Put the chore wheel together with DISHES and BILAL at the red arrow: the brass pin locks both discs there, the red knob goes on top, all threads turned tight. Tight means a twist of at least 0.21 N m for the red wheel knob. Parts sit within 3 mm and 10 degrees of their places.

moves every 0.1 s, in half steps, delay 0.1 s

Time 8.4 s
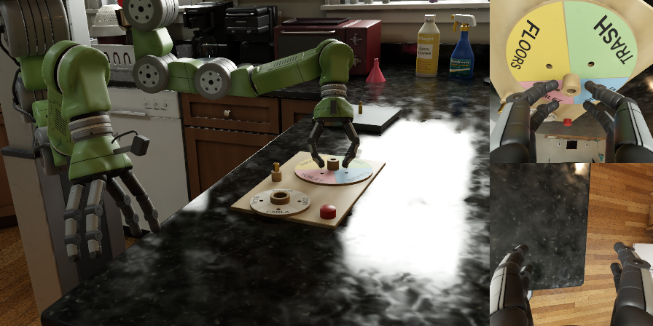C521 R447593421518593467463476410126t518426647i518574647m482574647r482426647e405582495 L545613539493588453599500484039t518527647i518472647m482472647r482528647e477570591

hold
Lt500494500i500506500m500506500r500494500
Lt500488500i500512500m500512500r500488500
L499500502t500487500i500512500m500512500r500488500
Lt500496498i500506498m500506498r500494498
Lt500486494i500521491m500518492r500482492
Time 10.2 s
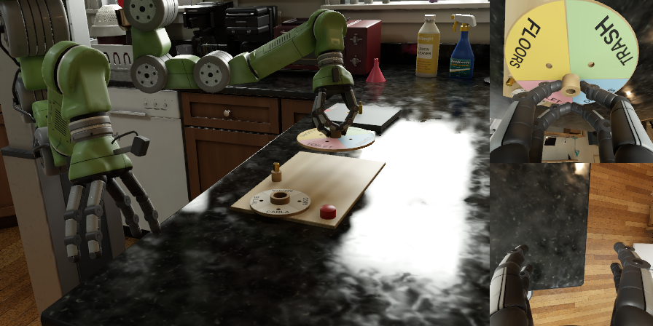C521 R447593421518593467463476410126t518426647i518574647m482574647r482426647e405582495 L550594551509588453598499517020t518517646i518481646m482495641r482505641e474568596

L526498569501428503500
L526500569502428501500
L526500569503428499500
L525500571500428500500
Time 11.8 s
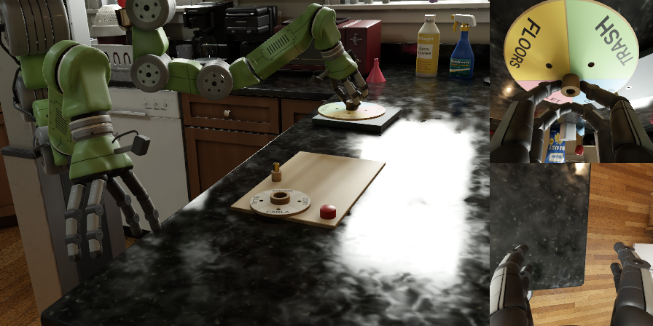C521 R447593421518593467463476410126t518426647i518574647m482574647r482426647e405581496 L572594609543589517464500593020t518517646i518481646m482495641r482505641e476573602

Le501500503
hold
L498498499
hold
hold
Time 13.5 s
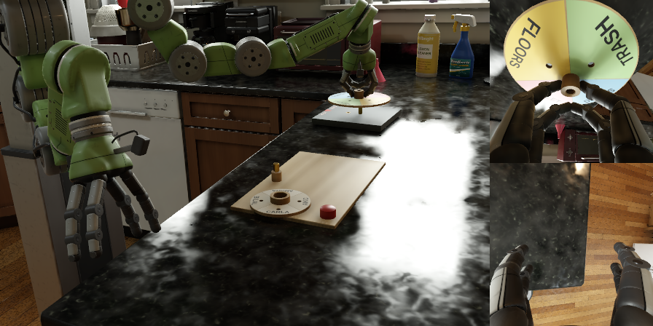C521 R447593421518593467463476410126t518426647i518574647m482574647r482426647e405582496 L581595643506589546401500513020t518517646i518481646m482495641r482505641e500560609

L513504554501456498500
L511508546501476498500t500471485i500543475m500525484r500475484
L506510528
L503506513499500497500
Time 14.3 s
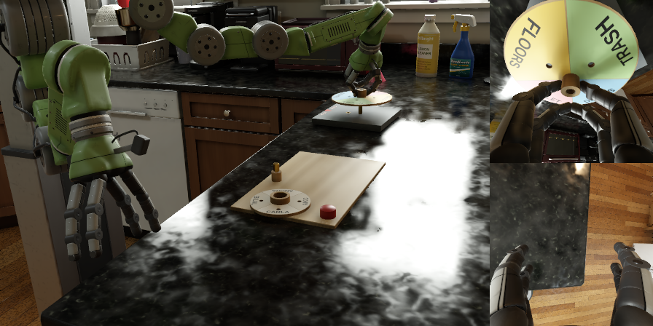C521 R447593422518593467463476410126t518426647i518574647m482574647r482426647e405582496 L584597655494588546401501484020t518517646i518481646m482495641r482505641e512551615

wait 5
L495496497
hold
hold
hold
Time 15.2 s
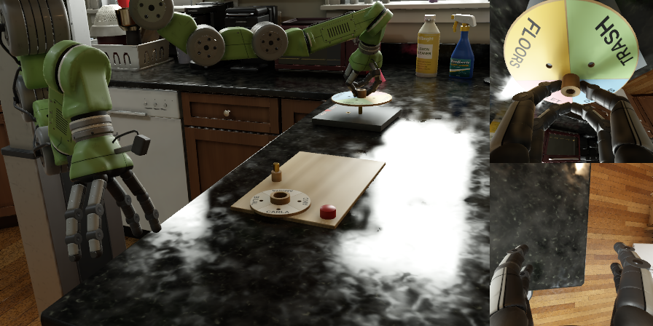C521 R447593421518593467463476410126t518426647i518574647m482574647r482426647e405582496 L584597655494588546401501485020t518517646i518481646m482495641r482505641e511551615

L496508500
L496520500
L496530500
L498532499
L498532499500500500500
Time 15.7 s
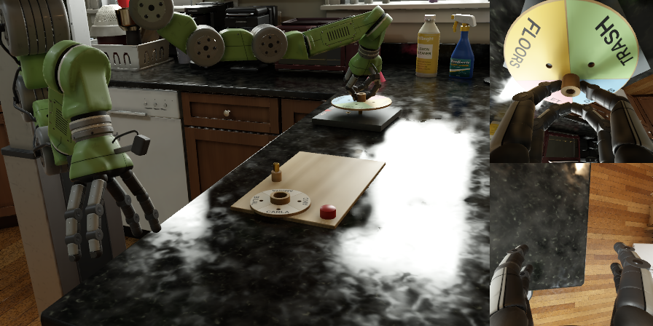C521 R447593421518593467463476410126t518426647i518574647m482574647r482426647e405582496 L584602655494588546401501485020t518517646i518481646m482495641r482505641e511553615

L496530498
L498522499
L498516499
hold
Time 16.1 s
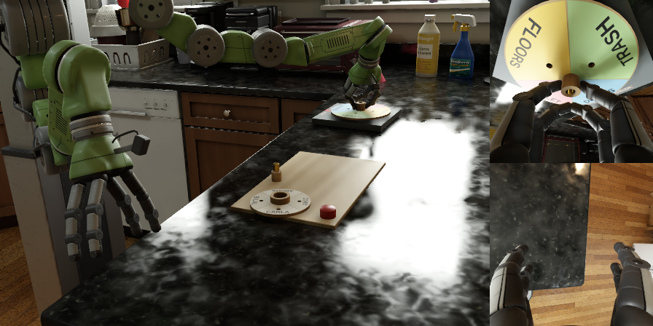C521 R447593422518593467463476410126t518426647i518574647m482574647r482426647e405582496 L583608655493588546401501484020t518517646i518481646m482495641r482505641e511556615

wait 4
Lt500484494i500524490m500514493r500486493
L496496498t501500500i500501500m500501500r500499500
Lt500501500i500499500m500499500r500501500
Lt500501500i500499500m500499500r500501500
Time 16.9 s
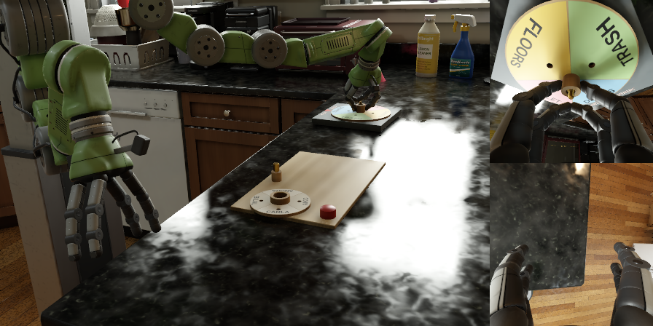C521 R447593421518593467463476410126t518426647i518574647m482574647r482426647e405582496 L584609655494588546401501485022t518518647i518480647m482494642r482506642e511556615

Lt500501499i500499499m500499499r500501499
Lt500502500i500498500m500498500r500502500
Lt500509499i500492499m500486502r500514502
Lt500514500i500487500m500478504r500522504
Lt500512500i500488500m500478504r500522504
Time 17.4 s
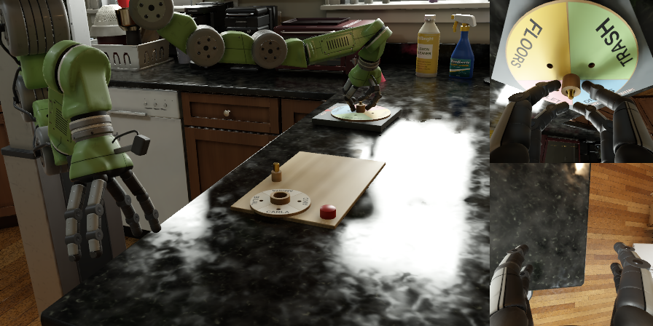C521 R447593421518593467463476410126t518426647i518574647m482574647r482426647e405582496 L584609655494588546401501485035t518526646i518474646m482486643r482514643e511557615

Li500493500m500485502r500515502
Lm500492501r500508501
L498494499m500496500r500504500
L498484499
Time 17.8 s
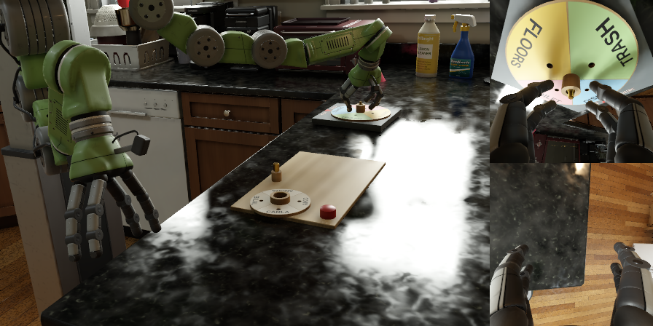C521 R447593421518593467463476410126t518426647i518574647m482574647r482426647e405582496 L584609655494588546401501485054t518535646i518465646m482467646r482533646e511557615

L496468498r500502500
L492444489m500499500
L484424474
L471436443497504501500
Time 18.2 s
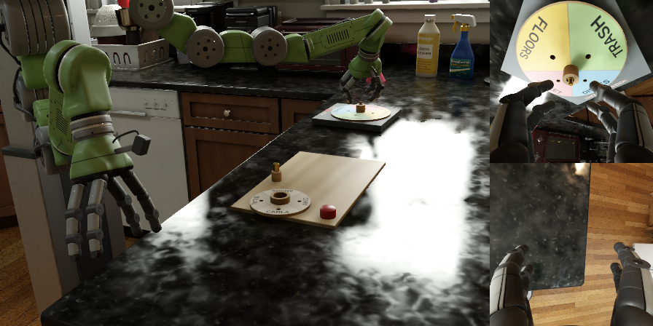C521 R447593422518593467463476410126t518426647i518574647m482574647r482426647e405582496 L583600654494589546401501485054t518535646i518465646m482466646r482535646e511555615

L456458415496510503500
L448480398496514503500
L448492393496518504500
L448500393494524504500
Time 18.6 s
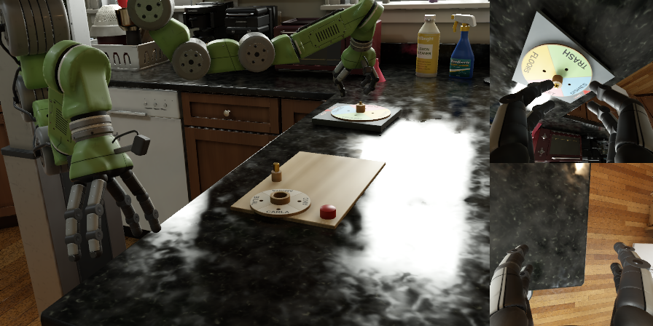C521 R447593421518593467463476410126t518426647i518574647m482574647r482426647e405582496 L575593636498590544400501493054t518535646i518465646m482465646r482535646e503557607

L450500394494528504500
L449500396494530504500
L449500396494530504500
L450502394494532504500
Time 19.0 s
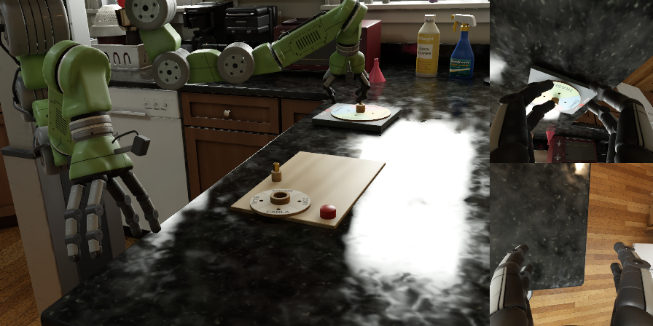C521 R447593421518593467463476410126t518426647i518574647m482574647r482426647e405582496 L565593613506591540401500515054t518535646i518465646m482465646r482535646e490562598

L452500395496532504500
L450500394496532503500
L450502394497532501500
L450502394497532501500
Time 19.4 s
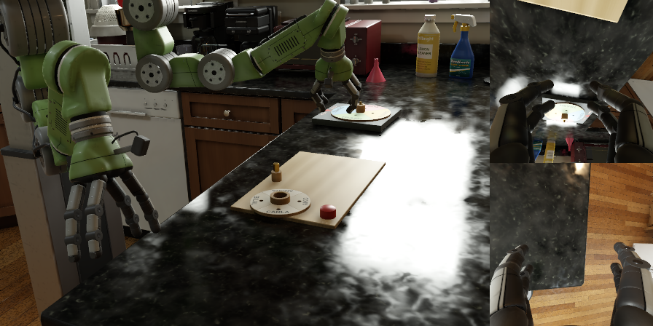C521 R447593421518593467463476410126t518426647i518574647m482574647r482426647e405582495 L554593588516592535409500541054t518535646i518465646m482465646r482535646e477565590

L452500395497532501500
L451500397498532499500
L451500397500532500500
L451500397500532500500
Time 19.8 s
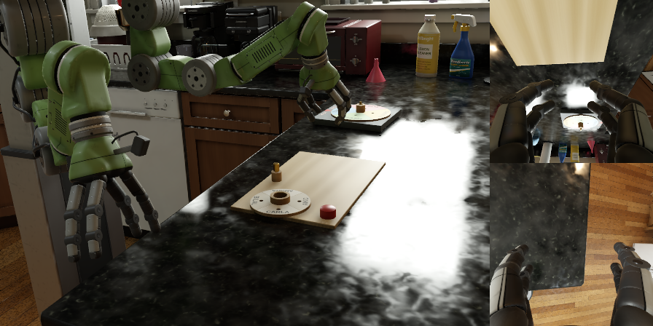C521 R447593421518593467463476410126t518426647i518574647m482574647r482426647e405582495 L545593568523592531419501558054t518535646i518465646m482465646r482535646e471567585

L451500397501532498500
L451500397501530498500
L451498397502530496500
L452500400502530496500
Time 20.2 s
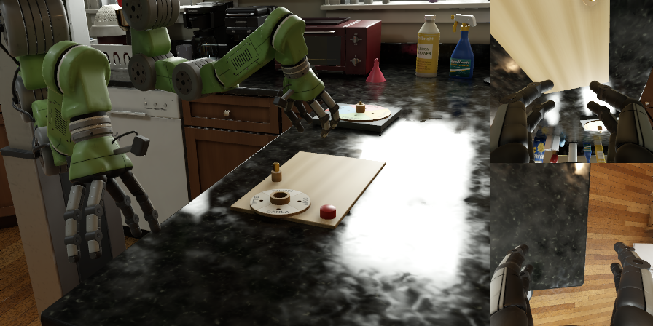C521 R447593421518593467463476410126t518426647i518574647m482574647r482426647e405582495 L535593545531591526434501576054t518535646i518465646m482465646r482535646e465568579

L452504400502528496500
L452510400502524496500
L451516401502520496500
L452522404501516498500
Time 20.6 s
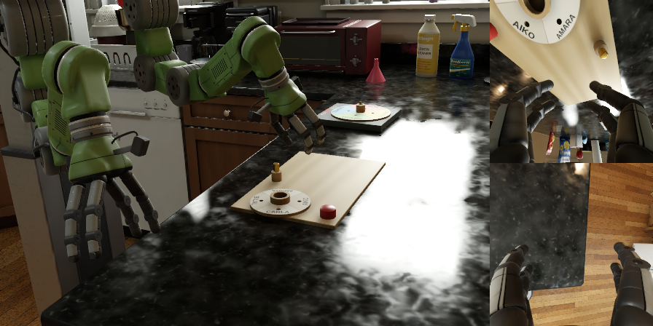C521 R447593421518593467463476410126t518426647i518574647m482574647r482426647e405582495 L525594523539590522450500587054t518535646i518465646m482465646r482535646e462569569

L457524411500510500500
L466522429500506500500
L473518451
L483512471
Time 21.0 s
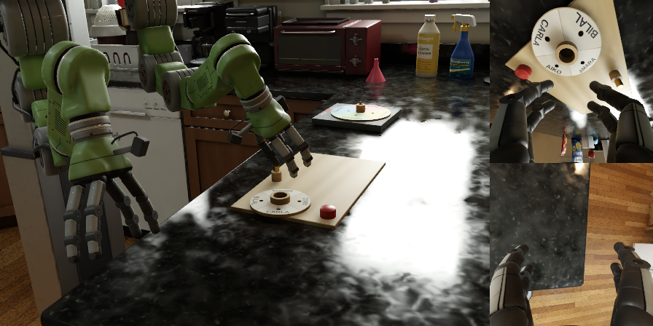C521 R447594421518593467463476410126t518426647i518574647m482574647r482426647e405582496 L517599505540589521456499590054t518535646i518465646m482465646r482535646e460569558

L491508487
L496502496
hold
Le494464513
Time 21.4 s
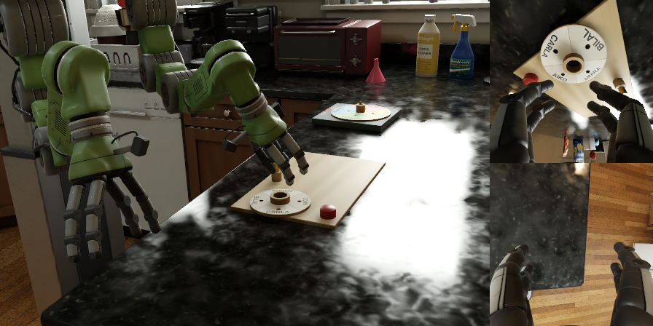C521 R447593421518593467463476410126t518426647i518574647m482574647r482426647e405582496 L515601501540589520456500590054t518535646i518465646m482465646r482535646e459570556

hold
Le494464513
Le494464513
Le494462513
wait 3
L500500504
L502500505
Le495464513
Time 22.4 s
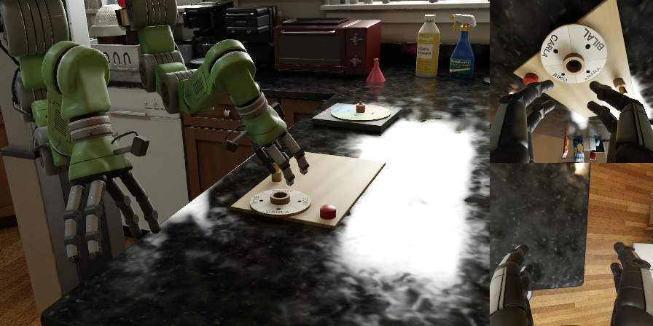C521 R447593421518593467463476410126t518426647i518574647m482574647r482426647e405582496 L515601502540589520456500590054t518535646i518465646m482465646r482535646e459570556

Le494462513
Le494462513
Le494462513
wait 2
L496516504
L495534506
L495548506
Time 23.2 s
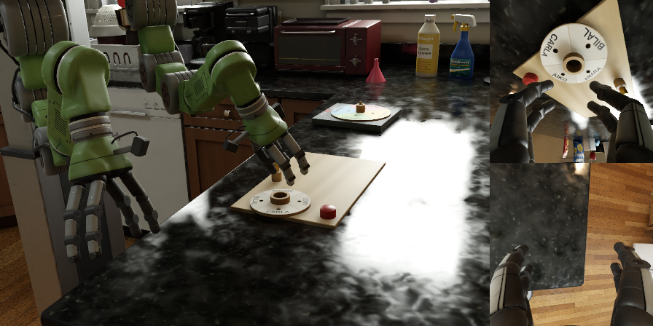C521 R447593421518593467463476410126t518426647i518574647m482574647r482426647e405582496 L515604502540589520456500590054t518535646i518465646m482465646r482535646e459573557

L496548504498502499500
L498536504
L498520504
L498508504
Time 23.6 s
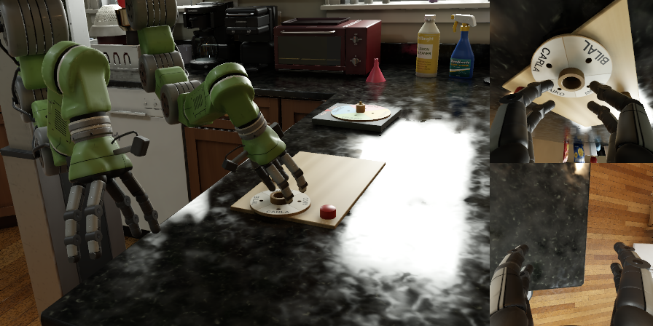C521 R447593421518593467463476410126t518426647i518574647m482574647r482426647e405582496 L514612502541589519457500590054t518535646i518465646m482465646r482535646e458577558

hold
hold
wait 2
Lt500495500i500505500m500505500r500495500
Lt500489500i500511500m500511500r500489500
